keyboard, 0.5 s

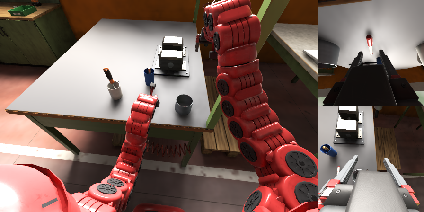R 216 304 584, 20 75 63, 97 -7 -23, 80. L -34 602 528, 6 76 65, -99 -1 10, 50. Camera 663, 0 77 64, 100 0 0

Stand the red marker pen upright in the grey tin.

L> f7 s1
